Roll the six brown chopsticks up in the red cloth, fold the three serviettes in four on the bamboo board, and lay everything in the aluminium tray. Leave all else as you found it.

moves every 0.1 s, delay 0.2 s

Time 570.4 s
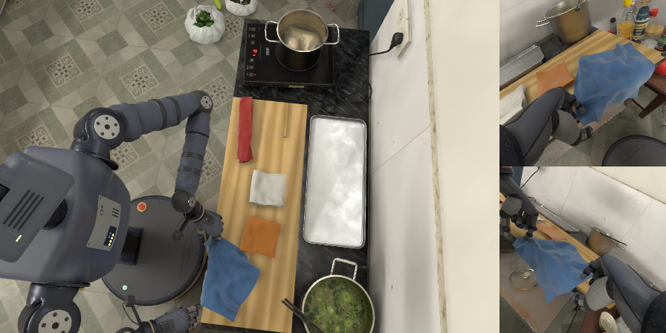C572 R455802231533591525591462516017t515525625i516570625m507543574r490541566l479539560e400723150 L466808287480596478405487528017t515476625i515431625m507456574r490460566l478461560e461751385

R509500502498502515500
R509500502498502515500
R508500503499503515500
R508502503499503515500 Li499500501
R508505503499503515500e527496506
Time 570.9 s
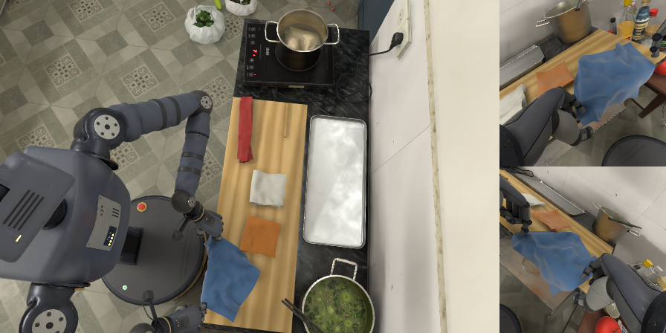C572 R459802232505598521599492511017t515525625i516570625m507543574r490541566l479539560e407722151 L466808287480596478405487528017t515476625i515431625m507456574r490460566l478461560e461751385

R507507502499502512500e525495506
R506508502499502508500e518499505 Li500499500
R503507501499501505500
R500506500500500502500
R500506500
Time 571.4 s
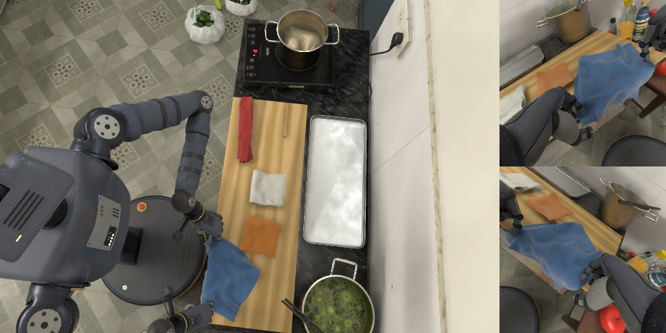C572 R462805234486597520599513507017t515525625i516570625m507543574r490541566l479539560e419720153 L466808287480596478405487528017t515476625i515432626m507456574r490460566l478461560e461751385

R500506500
hold
hold
R502501499 Li499498500
R505501498 L499503500
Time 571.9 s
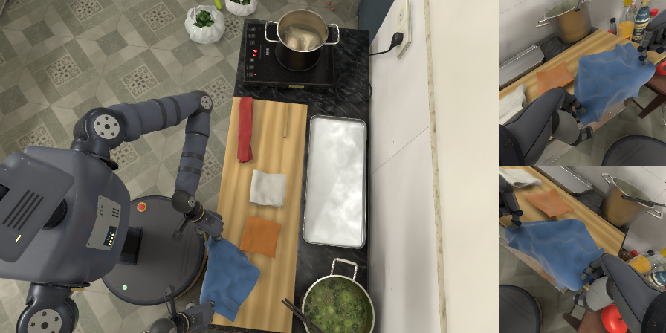C572 R462808234485597520599514507017t515525625i516569625m507543574r490541566l479539560e420721154 L466808287480596478405487528017t515476625i515431626m507456575r490460566l478461560e460751385

R509500497500501500500i499500501 L499503499
R512500496i499501501 L499502498
R513500495500501501500 L499502498
R512500495i499502500 L500502498
R512501496 L500502497
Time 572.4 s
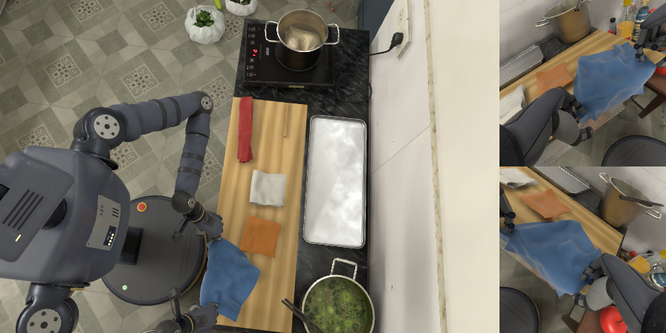C572 R466807232485597520599514506016t515525625i515568626m507543574r490541566l479539560e421721154 L466808287480596478405486528017t515476625i515431625m507456575r490460566l478461560e461751385

R512501496i499502500 L500502497i500498501
R512500495 L500502497
R512500495500501501500 L500502497i500497501
R512501496i500503500
R512500496 L500503498e504499496
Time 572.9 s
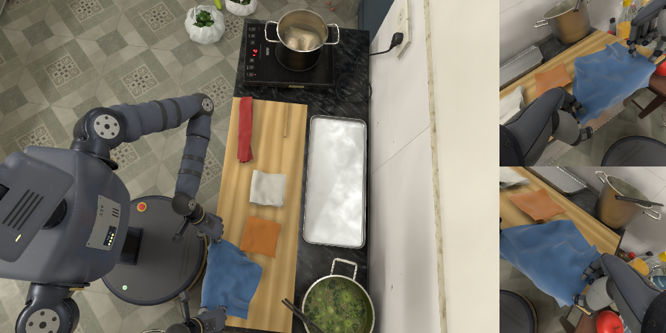C572 R473807230484597520599515505016t515525625i515569625m507543574r490541566l479539560e423720155 L466808285480596478405486527017t515476625i515432625m507456574r490460566l478461560e461752383

R513500495e508495502 L500503497i500496500e504499495
R513501495500501501500 L500502497
R512500496i500500501 L500502497
R511500496 L500502498i500496501
R512501495 L500502498
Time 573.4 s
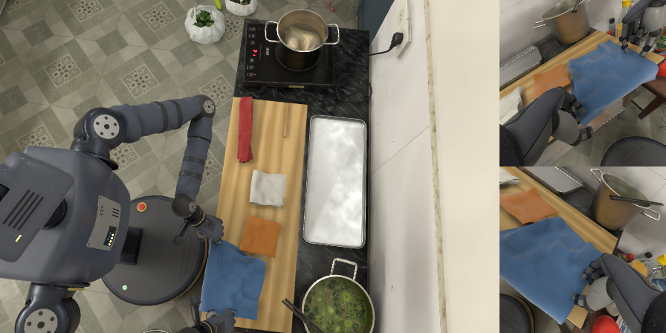C572 R479807227483596521599516504017t515525625i515569625m507543574r490541566l479539560e426718156 L467808284480596479405486528017t515476625i515431625m507456575r490460566l478461560e463751382

R512501495500501501500i500501500 L500502497
R510501497 Li499496501
R507501498 L501502498
R504501498i499503500 L500502499501500500500
L500503500
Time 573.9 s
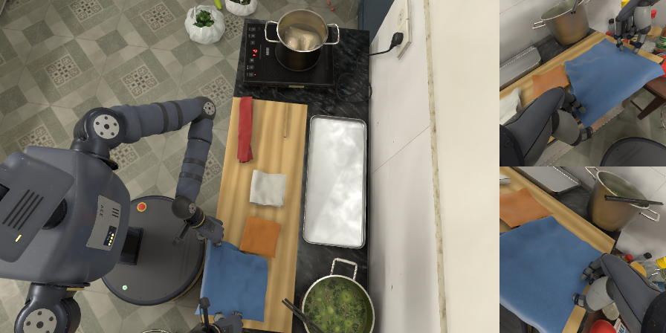C572 R485807225483596521598517503016t515524625i515568625m507543574r490541566l479539560e429717157 L467808283480596478405486528017t515476625i515431625m507456575r490460566l478461560e463752381

hold
Ri499503500
hold
hold
Li499496500
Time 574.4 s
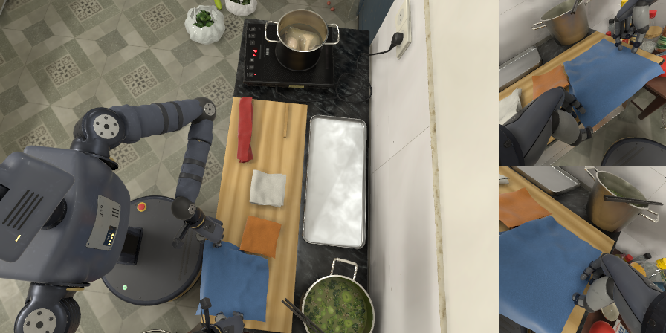C572 R485807225483596521598517503017t515524625i515569625m507543574r490541566l479539560e429717157 L467808282480596479405487528017t515476625i515431626m507456575r490460566l478461560e463752380

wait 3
R496495500500499498500t500495500i500508501 L499499501500500499500t501505500i500490500
R490490500500499495500t500492500i500512501 L497496502500500496500t500508500i500486500
R484485500500499492500i500508500 L495492502499500492500i500488500
R479484500500499490500i500502500 L493491502499500490500i500499500
R478491500500499489500i500498500 L493495502498500489500i500504500
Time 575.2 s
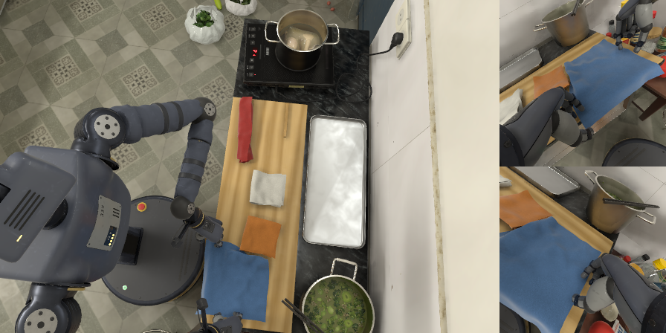C572 R484805225486597520599514504024t515521625i515576626m507543574r490541566l479539560e426717155 L467807283483596479405489528026t515480625i515422625m507456575r490460566l478461560e463753380

R479499501501499488500 L494500501498500488500i500505500
R480503502501499488500 L495502501498500488500
R480504501501499488500 L494503501498500488500e492509499
R479504501500499488500 L494503502498500488500
R479504501500499488500 L495503501498500487500
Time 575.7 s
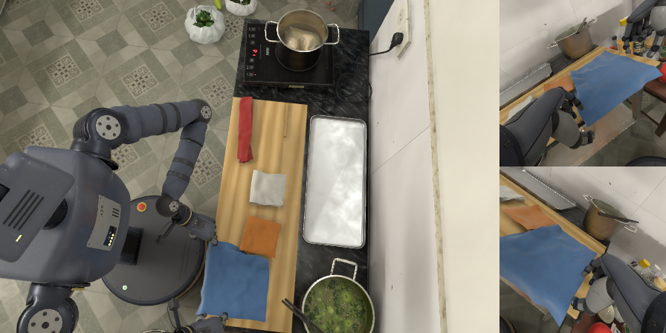C572 R473802225506598521600493506029t515517625i515578626m507543574r490541566l479539560e411719151 L464805283503597476404510528030t515484625i515422625m507456575r490460566l478461560e459757381

R480504501501499488500 L495503501498500488500
R480504501501499487500 L494503501498500488500
R480504501500499487500 L494503501498500488500
R481504502500499488500 L495504501498500488500e493508496
R485505502501500488500e500509502 L496504501498500488500e494507495
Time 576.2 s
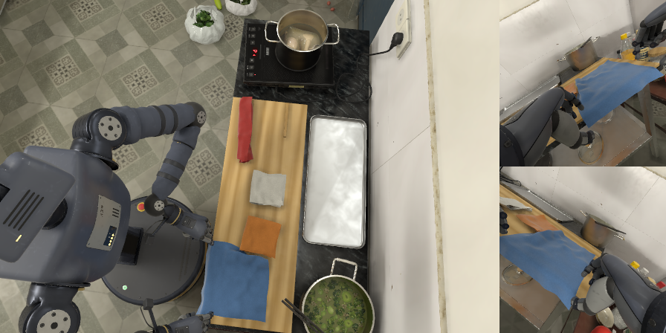C572 R463804226527594522595471507029t515516625i515578626m507543574r490541566l479539560e401723150 L462806284525593472409533527030t515484625i515422625m507456575r490460566l478461560e453762381

R489506502501500487500 L497505500498499488500e493508495
R493507501500500487500 L498506499498499488500
R496508501500500488500 L499507499498500489500
R498508501500500488500 L499506499497500489500
R499508501500500488500 L500506500497499489500
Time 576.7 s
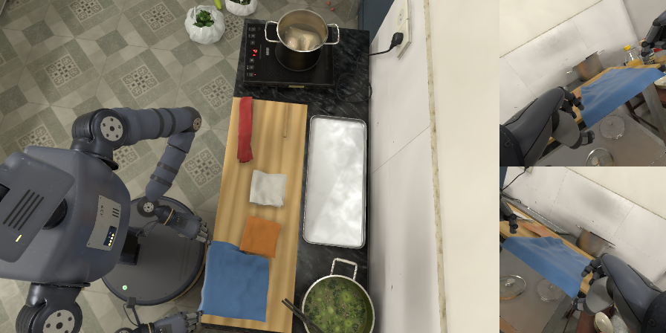C572 R456806226548585523586449507029t515516625i515577626m507543574r490541566l479539560e400729151 L461808284546584469419553525030t515484625i515422625m507456575r490460566l478461560e449767379

R499508501500500488500 L500506500497499489500
R499509502500501488500 L500507499498499489500
R499509501500501487500 L500507499498499488500e497507490
R499508501500500487500 L500507499498499488500
R499508501501500488500 L500506499497500489500
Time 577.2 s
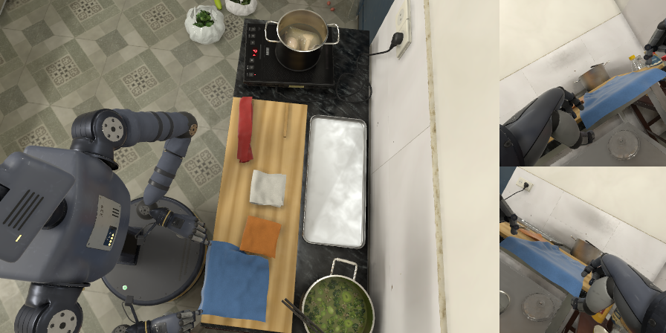C572 R456810227566571523572431507029t515516625i515577626m507543574r490541566l479539560e403739155 L461811283562571466432570521030t515484625i515422625m507456575r490460566l478461560e445771376

R499508501501501489500 L500506499497500490500
R499507501500501491500 L500505499498499491500
R499505501500500493500 L500504499499499494500
R500502500500500496500 L500502500500500497500
R500501500 L500501500500500499500
